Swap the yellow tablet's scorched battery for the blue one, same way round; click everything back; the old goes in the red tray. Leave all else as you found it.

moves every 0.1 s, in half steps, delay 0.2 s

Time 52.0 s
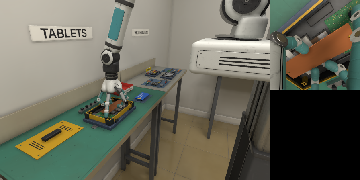C520 R471590433500600500411500545044t500469633i598468641m517524632r484524632l402468641e511435416

R504482501
R501472498
R495464493
R477464478
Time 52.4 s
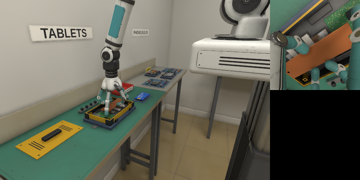C520 R471586433500600500411500545044t500469633i598468641m517524632r484524632l402468641e513432415

R457474458r500497498
R436484440
R426494429
R425498425
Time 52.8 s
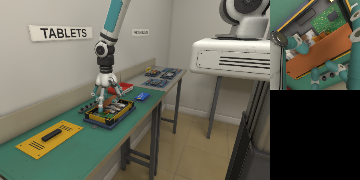C520 R462581425500600500411500545044t500469633i598468641m517524632r483524632l402468641e511430409

R425498425499500502500
R423496426
R425496428
R425496428
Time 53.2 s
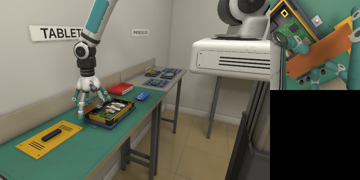C520 R445580409500600500411500545044t500469633i598468641m517524632r483524632l402468641e505436399

R423498426499502502500
R423500426
R426502429
R437514438
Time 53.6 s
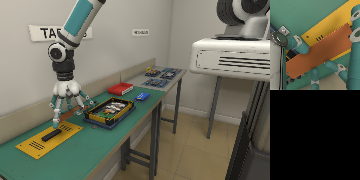C520 R428581393500600500411500546044t500469633i598468641m517524632r483524632l402468641e500446390

R449528451
R471534472
R492530491
R503516500
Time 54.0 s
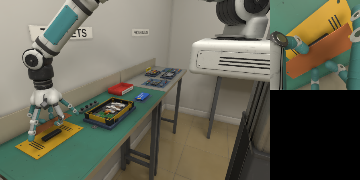C520 R416586382501600500411501546044t500469633i598468641m517524632r483524632l402468641e496459384

R502504501
R502498501
hold
hold
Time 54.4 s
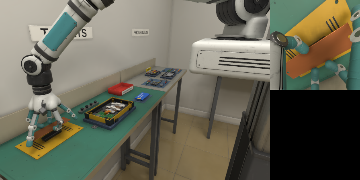C520 R416589382500600500411500546044t500469633i598468641m517524632r483524632l402468641e495461384

R502506501
R502516501497498500500
R503522503
R503522503
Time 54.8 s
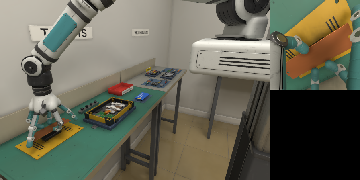C520 R416591382500600499411500546044t500469633i598468641m517524632r483524632l402468641e495463384

R502516501
R502510501
hold
hold
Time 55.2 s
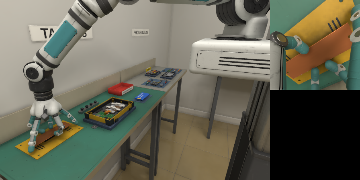C520 R416595382500600498411501545044t500469633i598468641m517524632r483524632l402468641e494467385

hold
R503498500t500501499r500498499
Rt500500499m500499500r500499500
Rt500499501m500501500r500501500
Rt500499502m501501500r499501500
Rt500498503m501502500r499502500
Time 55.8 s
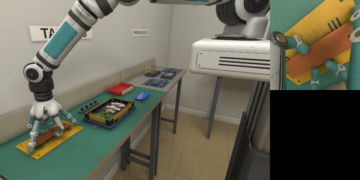C520 R416595382500600498411501545044t500468632i598468641m517524632r483523632l402468641e494467385

Rt500498503m501502500r499502501
Rt500495505i501500499m503505504r497504505l499500499
Rt500494506i508498495m505506508r495506508l492497495
Rt500496504i511496492l489496492
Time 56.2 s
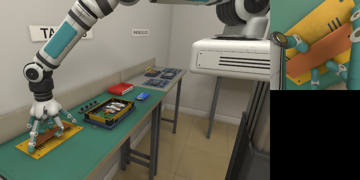C520 R416595382500600498411501545052t500464638i598468640m519527635r481527635l402468640e494467385

Rt500499501i511496492l490496492
Rt500501499l496499496
Rl496499497
Ri503499497l496499497
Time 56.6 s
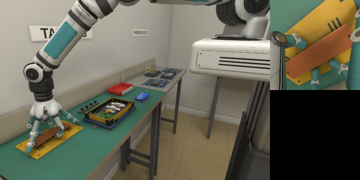C520 R416595382500600498411501545060t500462640i610464632m522531640r478531640l393465635e494467385

Rt500499501i503499497l497499498
R504488501l496499496
R504474501l497499497
R503454503t500504495m498497496r502497496
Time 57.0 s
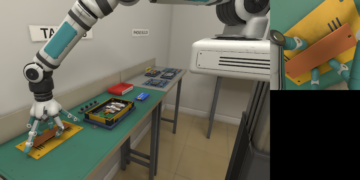C520 R416595382500600498411501545061t500461640i612463629m522531640r478531640l391465633e494466385

R506434505t500508492m496494492r504495492
R517434514500504500500t500510493m495492493r505492493
R532452525500512500500t500508497m494492496r506492497l497499497
R539474534501520498500t500505499m494491499r506491499
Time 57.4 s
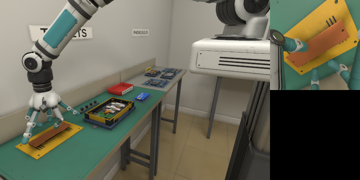C520 R417583383499600498411500546047t500469633i613463629m519526634r481526633l390464632e497455385

R544486538501530498500t500503500m494491500r506491500
R547494540500536500500t500503500m497496500r503496500
R546496542500538500500t500504500m497496500r503497500
R547498540500540500500t500504500
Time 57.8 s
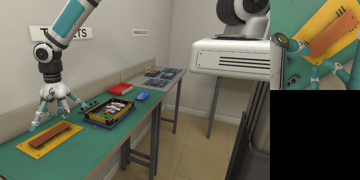C520 R426580391500600499423500563028t500475633i613463629m512516633r488516633l390464632e500446389

R547498540500540500500t500506500
R547498540500538500500t500501499m499499499r501499499
R547498540500538500500t500502498i496502504m498498498r502497498l500500499
R547498540500538500500t500500499i500501500m500500499r500499500l497499497
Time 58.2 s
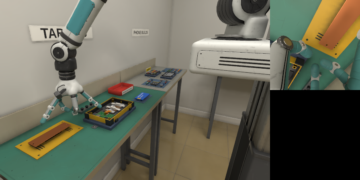C520 R437580400499600499447500585021t500480632i613463629m511514633r490515633l390464632e503440394

R547498540501538498500t500503499i499501501m499499499r501499499l498499498
R547498540501538498500i495501504m499499499r501499499l500500499
R547498540500540500500i494502505l502501502
R547498540500540500500t500500502i502499498m501501501r499501501l496499496
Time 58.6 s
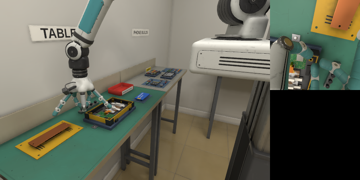C520 R445580408499600500470500595018t500482631i611464631m510513632r491513632l391465633e506435399

R547498540500538500500l493498493
R547498540500538500500l494498494
R547498540500538500500l496499496
R547498540501538498500l496499496
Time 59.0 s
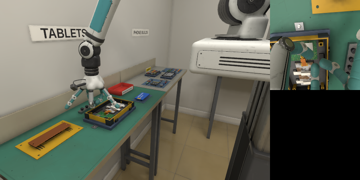C520 R455580416499600500499500600019t500482633i612464630m510514632r490514632l391465633e509431404

R547498540501538498500
R544498541500538500500l496498496
R546500539500538500500
R543502536498532499500
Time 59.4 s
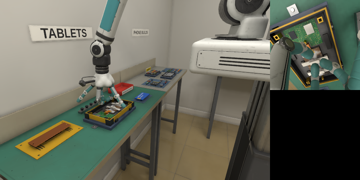C520 R464580425499600500528500596019t500482633i612464629m510514632r490514632l391465633e513428409

R535502530500524500500
R524502521500514500500l496499496
hold
hold
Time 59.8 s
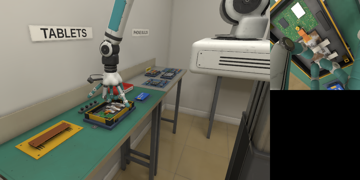C520 R471581431499600500545501589019t500482633i612464629m510514632r490514632l390464632e515427414

hold
R503508500
R504520501
R504532501
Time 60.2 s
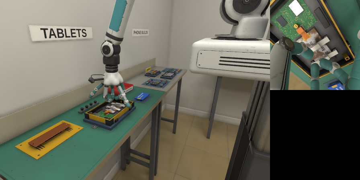C520 R472582431500600500545501589019t500482633i612464629m510514632r490514632l390464631e515428414

R503538503
R502534501
R503526500
R503518500
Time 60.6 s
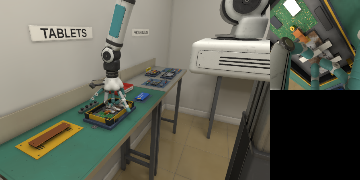C520 R472590431500600500545500589019t500482633i612464629m510514632r490514632l390464631e511434415

R502512501t500502499m499499500r501499500l498499498
R502508501t500505499m497496500r503496500
R504504501t500505500
Rt500504500m497496500r503496500
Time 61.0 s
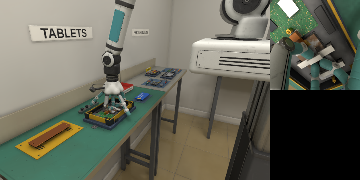C520 R472592431500600500545500589014t500485632i612464629m509512632r491512632l389464631e510436416

R504504498t500502498m498498498r501498498
Rt500507494i496501503m496495495r503495495l501500500
Ri495502504l502501502
Rt500508495i495502504m496494496r504494496l503501503
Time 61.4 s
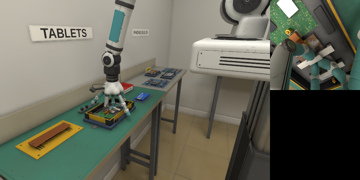C520 R472592431499600500545500589012t500486632i611464630m508511632r492511632l390464632e510436416

Rt500507496i496501503
R504502501t500506497i497501503m497495497r503495497l501501501
Rt500503498m499497498r501497498
Rt500503499i498501502m499498499r501498499l499500499
hold
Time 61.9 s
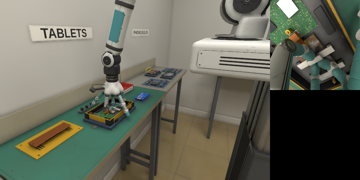C520 R472592431499600500545500589011t500486632i606466635m508511632r492511632l393466635e510436416

R504502501501500498500i500499500
R504500498504500498500i501499499l501500500
R504498498505500497500
R503496497507500495500
R503494497510500495500
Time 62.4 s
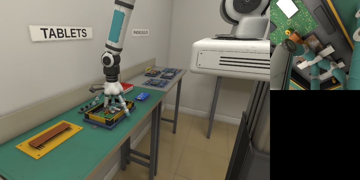C520 R472592431501600502545498589011t500487632i605465635m508512633r492511633l394466635e510436415

R503494497510500495500m499496497r501496497
R503492497508500497500
R501492496508500497500t500502498i499501501m498495496r501495496l501500501
R501490496508500497500m498494496r502494496
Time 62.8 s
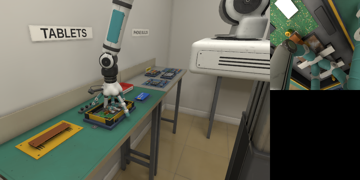C520 R472592431504600508545491589012t500487632i606465635m508512633r493512633l394466635e508436412

R500494497t500504497i498501502m497494496r502494496l502501502
R502492501t500506496l502501502
R506490505496500502500i498501502l503501502
R508488507490500505500t500507496m497494496r503494496
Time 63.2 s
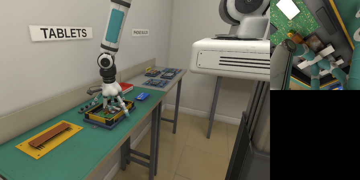C520 R471591430506599512545487588011t500486632i605466636m508511632r493511632l395466636e508436410

R505482507485500508500
R503476505481500510500t500508495m496493495r503493495l502501501
R503472503
R503472503t500509494m496492494r504492494l502501502
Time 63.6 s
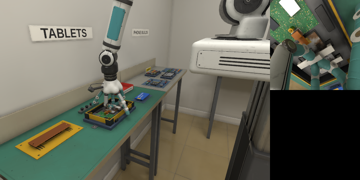C520 R472587431501600502545498589011t500486633i603467638m508511633r493511633l398467638e512432414

R502480501
hold
hold
R503498500499500502500
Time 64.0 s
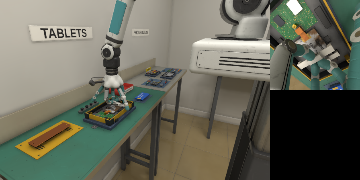C520 R472583431500600501545499589011t500487633i603467638m508511633r493511633l400468639e514429414

R503498500
hold
R503498503i499500500l501500500
R505494510i498500501l502500501
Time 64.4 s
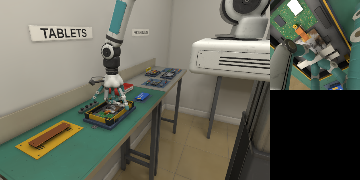C520 R472583431500600500545500589011t500487633i603467638m508511633r493511633l400468640e514429414

R510490522i496501502l504501502
R519490548t500507495i494502504m497493495r502493495l506502503
R530494573t500505496i493502504m498494496r502494496l506502503
R534498590i493502504m499495496r501495496l506502503
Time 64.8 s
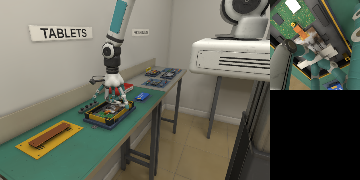C520 R473582434500600500545500589011t500487633i600468639m508511633r493511633l403469641e516428417

R536500594t500504497m499495497r501495497
R537500595i496501502m499496497r500496497
R537502592t500503498i497501501
R530518579i499500500m500496498r500496498l499500500
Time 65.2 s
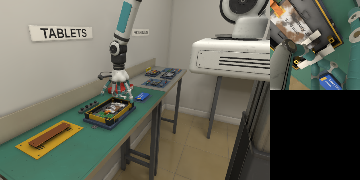C520 R481582456500600500545501589011t500486633i592470644m508511633r493511633l410471644e521430429

R523536559i502500499l498499499
R514550533m500497498r500497498l497499498
R507552514i503499498l497499498
R503544503i503499498l497499498
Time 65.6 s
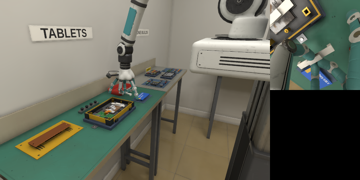C520 R486588468500600499545501589011t500486633i592470644m508511633r493511633l409470644e523437438

R503530500i503499498l497499499
R501518498i503499499l497499499
R501512498r499497498
hold
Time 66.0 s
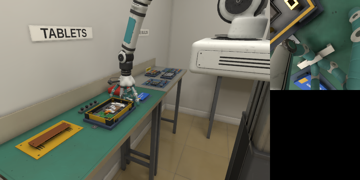C520 R486597469500600500545500589011t500486633i596469642m508511633r493511632l404469642e521443440

hold
R503500500
hold
Rt500502499m500498499r500498499
Rt500501500m500499500r500499500
Rt500499500m500501500r500501500
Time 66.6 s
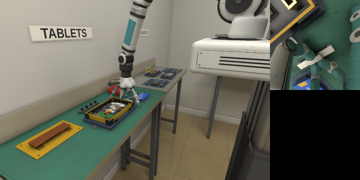C520 R486598469500600500545500589011t500486633i597469641m508511632r492511632l403468641e521443440

Rm501501500r499501500
Rt500499500
Rt500499500m501501500r499501500
Rt500496500m502503500r498503500
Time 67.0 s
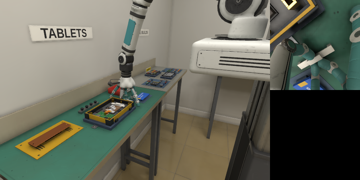C520 R486598469500600500545500589014t500485633i597469641m508512633r492512633l403468641e521443440

Rm502503500r498503500
hold
Rm501501500
R500498500
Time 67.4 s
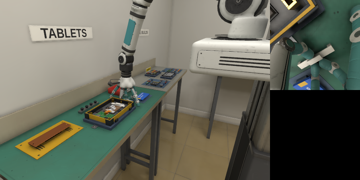C520 R486598469500600500545500589020t500481633i597469641m510515633r490515633l403468641e521443440

R500488500
R503470500
R503444500i504499497l495499497
R501426496t500501500i510497493r500499500l490497493
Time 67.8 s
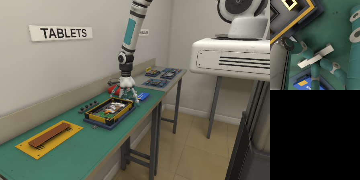C520 R486595469500600500545500589021t500481633i597469641m510515633r490515633l403469641e521441439

R496432480i512496491l488496491
R488448458i510496492l490496492
R479470432i507497494l493498494
R475486413l496499496
